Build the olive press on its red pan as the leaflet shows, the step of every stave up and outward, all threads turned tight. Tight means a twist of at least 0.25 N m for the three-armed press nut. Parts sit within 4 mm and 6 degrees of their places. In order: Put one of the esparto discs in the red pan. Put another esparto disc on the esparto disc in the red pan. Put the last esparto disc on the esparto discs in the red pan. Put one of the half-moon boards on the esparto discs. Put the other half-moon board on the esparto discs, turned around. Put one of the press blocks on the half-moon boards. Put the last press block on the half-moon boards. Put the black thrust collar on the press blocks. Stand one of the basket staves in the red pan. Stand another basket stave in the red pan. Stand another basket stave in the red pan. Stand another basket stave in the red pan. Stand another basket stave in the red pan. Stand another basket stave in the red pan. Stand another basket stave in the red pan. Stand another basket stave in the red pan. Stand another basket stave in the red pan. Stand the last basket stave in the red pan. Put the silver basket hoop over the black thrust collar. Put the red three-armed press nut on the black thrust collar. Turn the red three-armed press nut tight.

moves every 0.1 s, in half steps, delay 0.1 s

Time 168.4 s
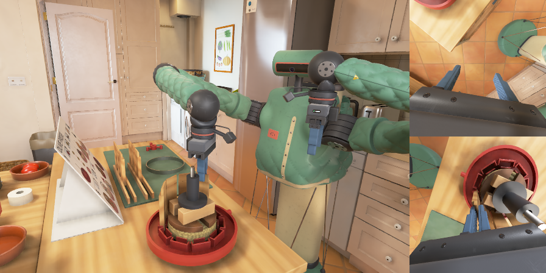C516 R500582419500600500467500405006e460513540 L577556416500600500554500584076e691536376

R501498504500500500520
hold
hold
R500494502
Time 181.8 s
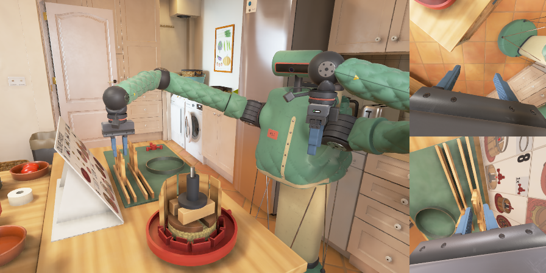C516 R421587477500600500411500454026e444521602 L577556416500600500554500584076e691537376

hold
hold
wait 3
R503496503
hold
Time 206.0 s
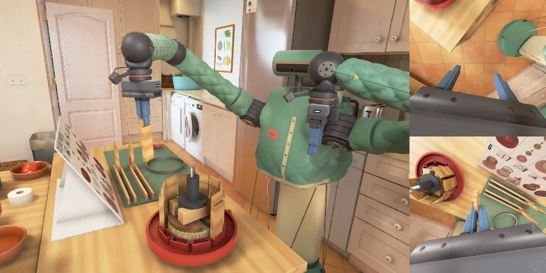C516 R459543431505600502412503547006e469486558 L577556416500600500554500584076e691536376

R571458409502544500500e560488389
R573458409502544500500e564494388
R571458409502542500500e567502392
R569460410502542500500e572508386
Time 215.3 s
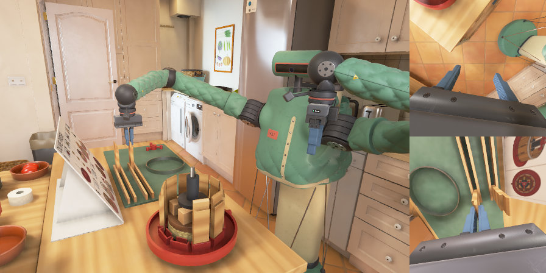C516 R420588514500600500411500454006e450520637 L577556416500600500554500584076e691537376

R502476501
R500452502
R502426500500502500500e505474485
R507408488500508500500e506460474
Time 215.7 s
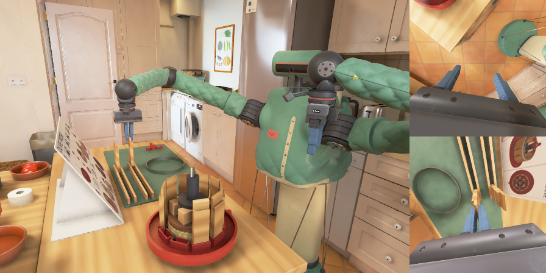C516 R420578514500600500411500455006e452517637 L577556416500600500554500584076e691537376

R516406474500516500500e505456460
R530422446500528500500e502454438
R541442422500540500500e501450416
R549460402500550498500e501450399
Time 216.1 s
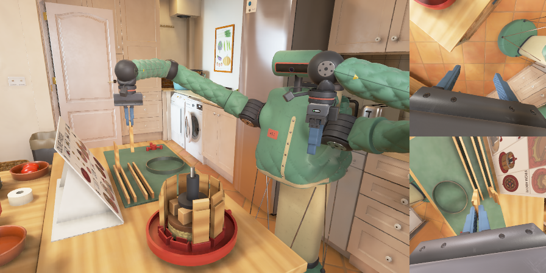C516 R426561502501600500403501475006e453506626 L577556416500600500554500584076e691537376

R554470391500558498500e502452388
R558476390500558498500e508454385
R560474387500560498500e513456380
R560474387500562498500e518460377
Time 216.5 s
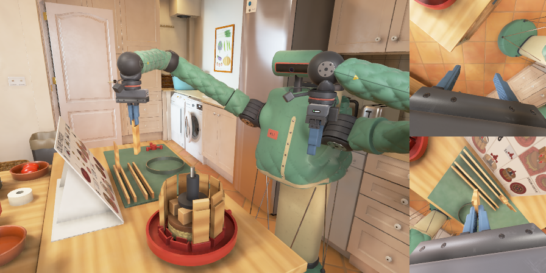C516 R438556477502600500402502520006e456495603 L577556416500600500554500584076e691537376

R558476390500560498500e523464379
R558476388500560498500e530466376
R558474388500562498500e536470374
R556474390500560498500e540476375
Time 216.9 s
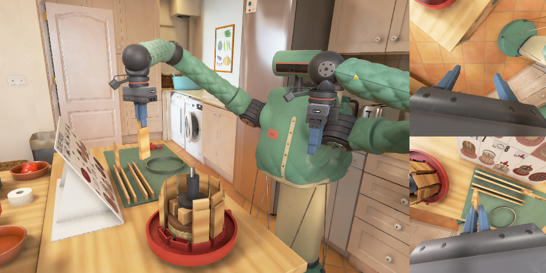C516 R451551451504600499422503562006e463485578 L577556416500600500554500584076e691536376

R556474390501560498500e544480372
R558476388501560498500e551484369
R556478390500560498500e554492374
R556476390501560498500e559502375
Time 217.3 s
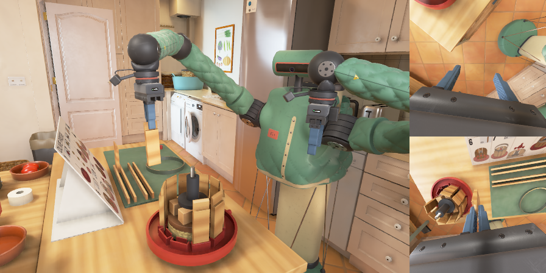C516 R464546426505600499458503591006e475480553 L578556416500600500554500584076e691536376

R556474390501560496500e564508372
R555476392501558498500e568516373
R556476390501560498500e571526368
R554486399501556498500e567536375
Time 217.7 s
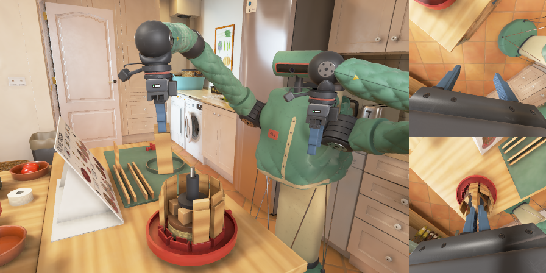C516 R476541401507600498502502600006e491480528 L577556416500600500554500584076e690536376

R548502408501550498500e557548386
R534534436501536498500e519566415
R521568460500522498500e494568440
R506598484500512500500
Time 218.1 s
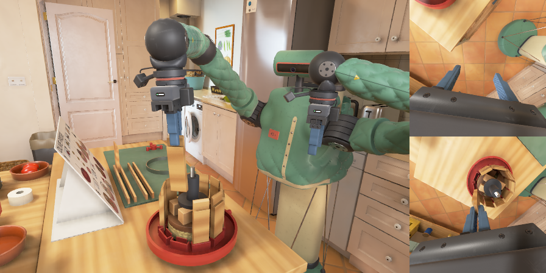C516 R485549384508600498531500595006e496489513 L578556416500600500554500584076e690536376

R504608499500504500500
R503602503
R501582504
R501552504
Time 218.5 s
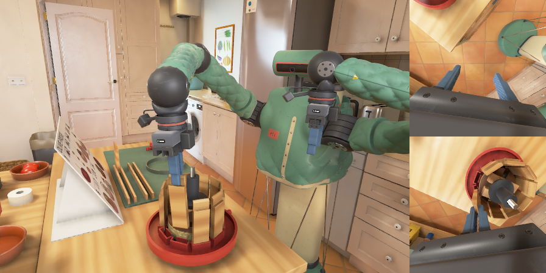C516 R485571383508600498533499594006e492496511 L577556416500600500554500584076e690536376

R501526504
hold
R501498504
hold
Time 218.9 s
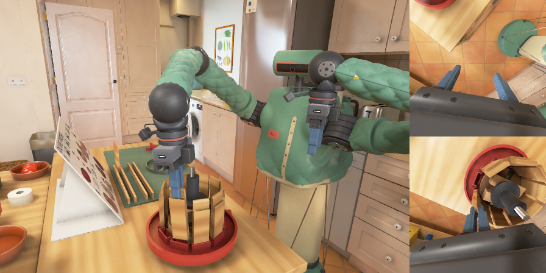C516 R485575383508600498533500594006e491497511 L578556416500600500554500584076e690536376

hold
R499500504498500500500
R499504504
R499504504498500500500
R499504504
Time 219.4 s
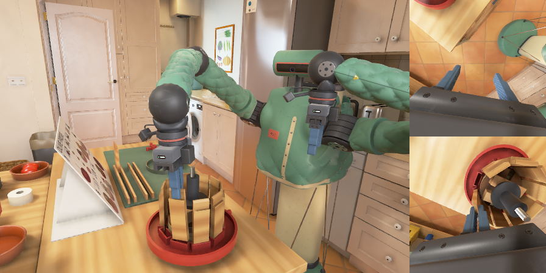C516 R485576384508600497533500594006e491497511 L577556416500600500554500584076e690536376

R497502505
R495500505
R497500505
R501504504500500502500
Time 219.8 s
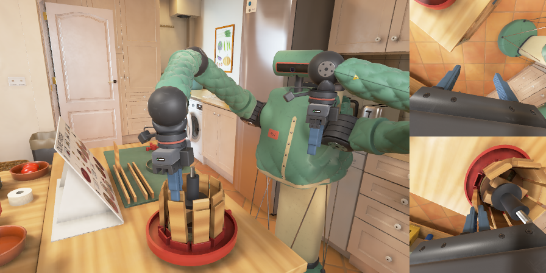C516 R484577384508600497533501594006e490498511 L577556416500600500554500584076e690536376

R507510503502500508500
R510514500503500512500e515522470
R512516499503500512500e509530469
R510518500502500510500e506532472
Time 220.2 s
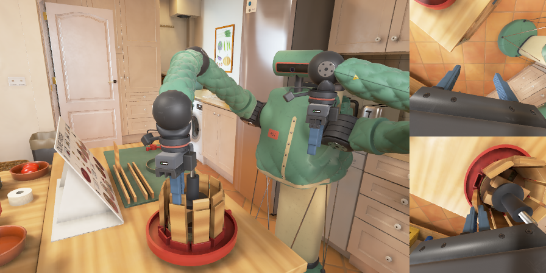C516 R486580383503600498533501594006e492498509 L578556416500600500554500584076e690536376

hold
R503500503
hold
hold
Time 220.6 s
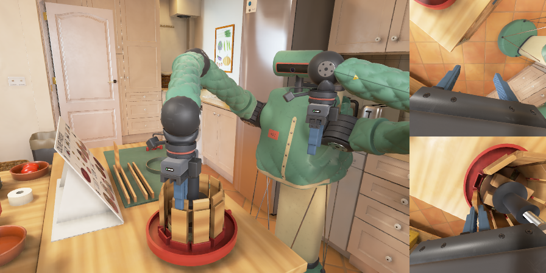C516 R487582383499600499533501594006e492499509 L577556416500600500554500584076e690536376

R500498502502500500520
hold
hold
R501492504
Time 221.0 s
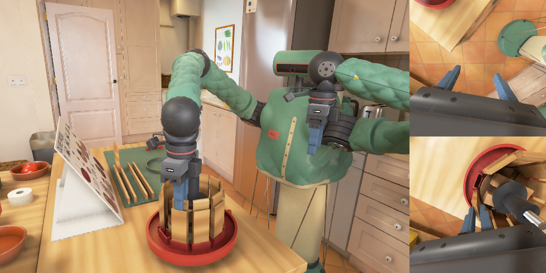C516 R487583383500600500533500594026e492500508 L577556416500600500554500584076e690536376

R501472504
R501452506
R500426508498498500500
R495408514500494500500
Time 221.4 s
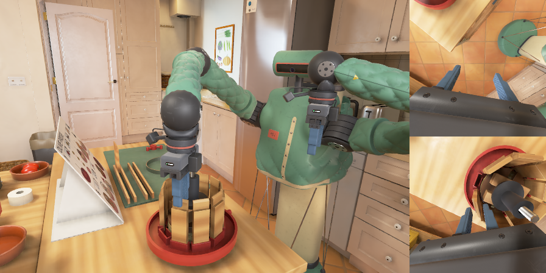C516 R487576383500600500533501595026e493496510 L577556416500600500554500584076e690536376

R483412531500486500500
R469432553500474500500
R449462578500460500500
R437482597500448500500e439498570
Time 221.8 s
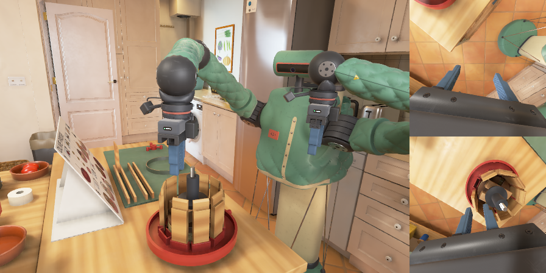C516 R482559391499600499518501598026e487489522 L578556416500600500554500584076e690536376

R431496609500442498500e433504582
R434500610500442500500
R434502610502442500500
R433500608502440500500
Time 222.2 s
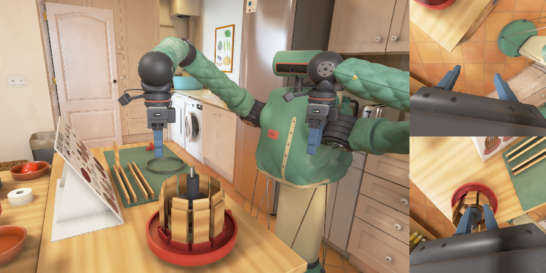C516 R466559415500600499474501596026e472489545 L577556416500600500554500584076e691536376

R431502609500440500500
R430502611500442500500e447528589
R432502611502442500500e454530585
R430500613502440500500e455536589
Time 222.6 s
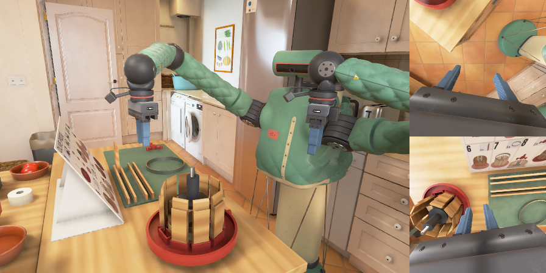C516 R451560438500600499434501575026e460493568 L577556416500600500554500584076e691536376

R430502613500438500500e460540590
R428502614500440500500e465540588
R430502613500440500500e469542585
R430502613502438500500e473544585
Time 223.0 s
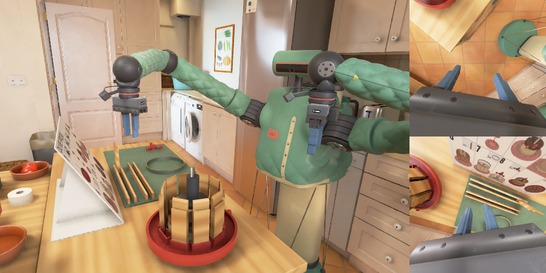C516 R435561463501600499407501537026e452501592 L577556416500600500554500584076e691536376

R432502611502440501500e480544579
R430502611500440502500e484544580
R431502609500442500500e487542575
R433506608502442500500e490542570
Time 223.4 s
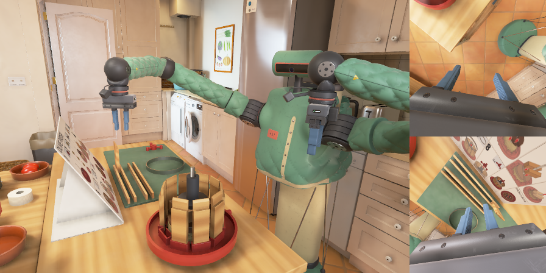C516 R419562486500600499400500492026e449509613 L577556416500600500554500584076e691536376

R443524596502450500500e491544558
R454544575500460500500e492544543
R470568546500474500500e490544525
R484586526500486500500e485544508
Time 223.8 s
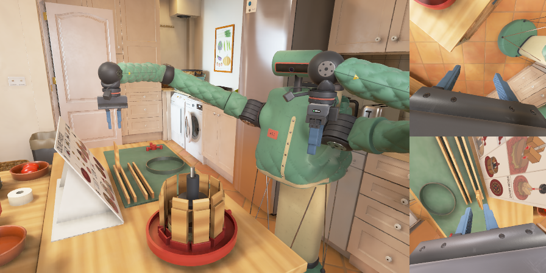C516 R407570505501600500409500458026e448519626 L577556416500600500554500584076e691537376

R496582511e487534497
R501566506
R502536501
R502516501
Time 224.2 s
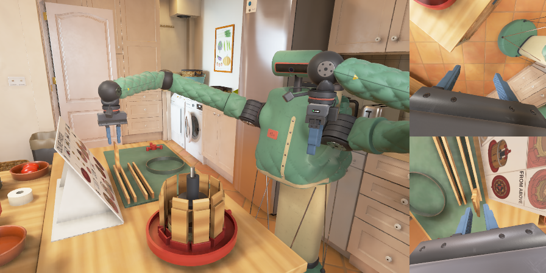C516 R406587507501600500411501455026e446524627 L577556416500600500554500584076e691537376

hold
hold
hold
hold
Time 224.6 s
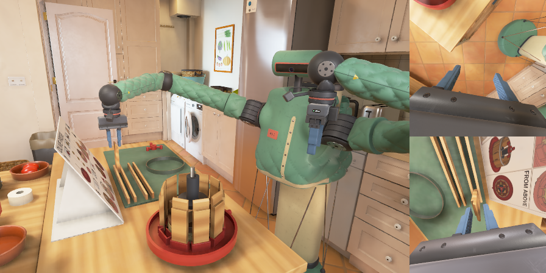C516 R406588507501600500411501455026e446525627 L577556416500600500554500584076e691537376

R500498502500500500474
hold
hold
hold
hold
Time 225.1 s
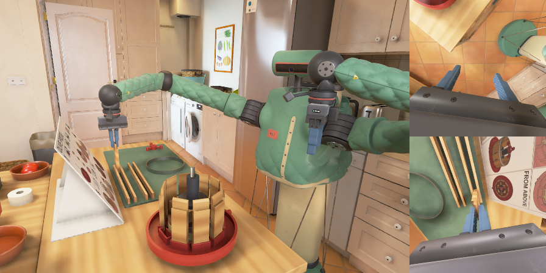C516 R406588507501600500411501455006e446525627 L577556416500600500554500584076e691537376

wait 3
R500488502
R500476502
R502450501
R504426499
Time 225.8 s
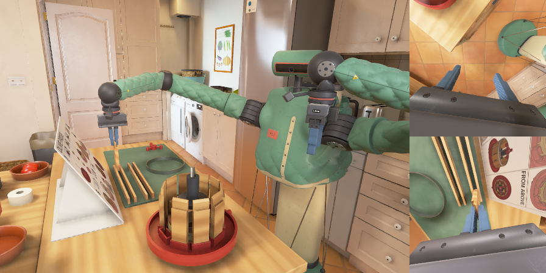C516 R406583507501600500411501455006e446523627 L577556416500600500554500584076e691537376

R510406489500508500500e506464472
R517404475500520500500e507454459
R531418449500538500500e507452441
R544438426500554498500e504454423
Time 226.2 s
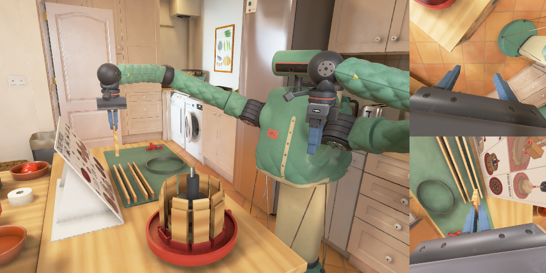C516 R410564501501600500405501470006e449514621 L577556417500600500554500584076e691537376

R554452409500568498500e505456408
R564460396500578498500e509454397
R566468396501578498500e512456394
R565466394501580498500e517456389
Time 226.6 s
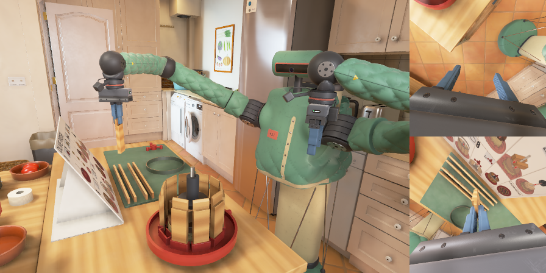C516 R423555478503600500403503526006e452502602 L577556416500600500554500584076e691537376

R564468396500580498500e523458390
R564468396499580496500e529460388
R564466396501580496500e534462385
R564466396501580498500e540464382
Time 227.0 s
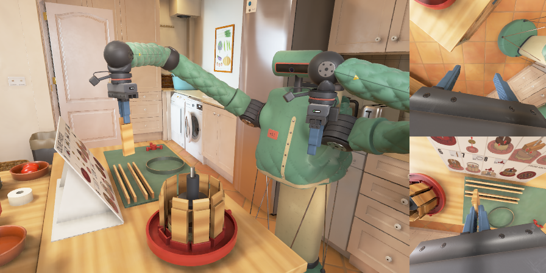C516 R437548454505600499437504577006e459491580 L577556416500600500554500584076e691536376

R564468396501580498500e546470382
R565466394501582496500e551474379
R562466397503580495500e556480380
R562466397503580497500e561484377
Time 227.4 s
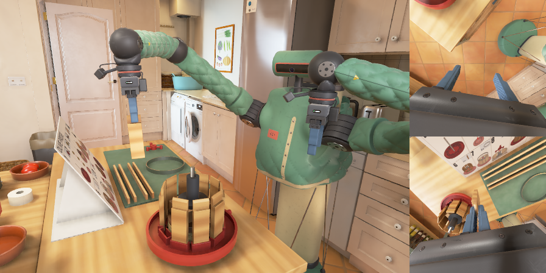C516 R451541430507600498494502600006e471483557 L578556416500600500554500584076e691536376

R564468396503580497500e567492375
R566466396503580495500e571500374
R562470399503578495500
R559476404503576495500
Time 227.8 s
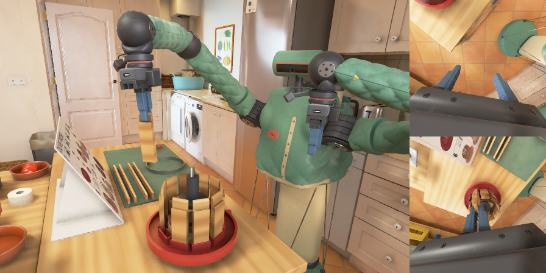C516 R466535406508600497553498585006e487480533 L578556416500600500554500584076e691536376

R549502421503562497500
R537530440503548497500e520554421
R523568466501530498500e491558447
R509600487500514498500
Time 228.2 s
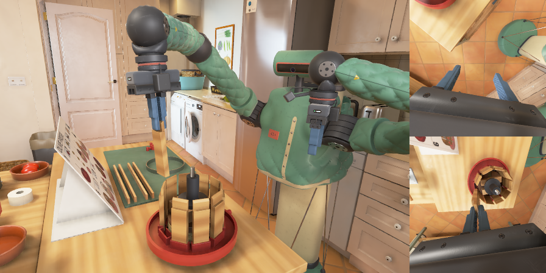C516 R474542391509600497580495559006e492486520 L578556416500600500554500584076e690536376

R504616499
R501614504
R503604503
R503582503
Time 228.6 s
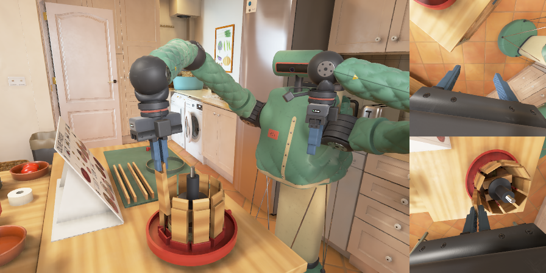C516 R475567390510599496581494558006e487493518 L577556416500600500554500584076e691536376

R501552504
R499524504
R499504504
hold
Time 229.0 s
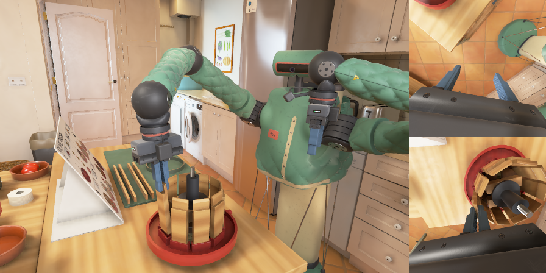C516 R475575390509599496581495558006e485496518 L577556416500600500554500584076e691536376

R501498504
hold
hold
hold
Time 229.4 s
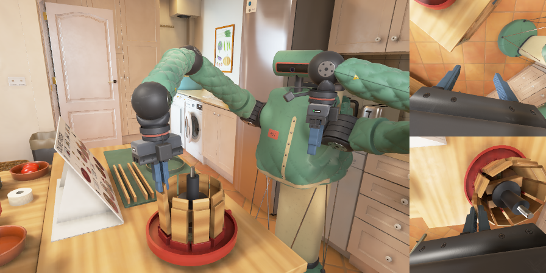C516 R475576391509599496581495558006e485496518 L577556416500600500554500584076e690536376

R501498504500502500500
R503502505
R503504505
R501504504
R497502507
